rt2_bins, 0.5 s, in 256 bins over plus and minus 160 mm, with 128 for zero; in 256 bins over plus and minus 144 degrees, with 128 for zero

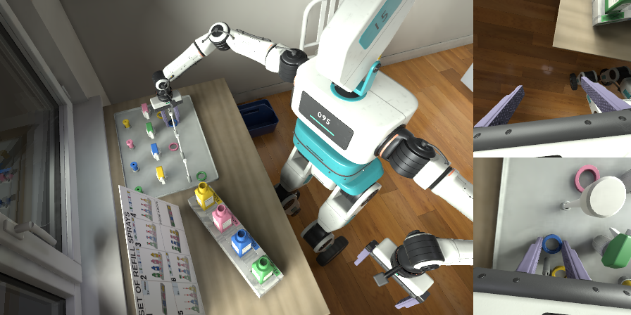R 389 -626 17, 0 0 -100, 98 -19 0, 43. L 300 410 253, 0 0 -100, 0 -100 0, 128. Base. Camera 717 356 1168, -32 -46 -83, -80 60 -2

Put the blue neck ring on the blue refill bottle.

0 128 129 187 128 128 128 189 128 128 128 128 128 128 0 128 128 128
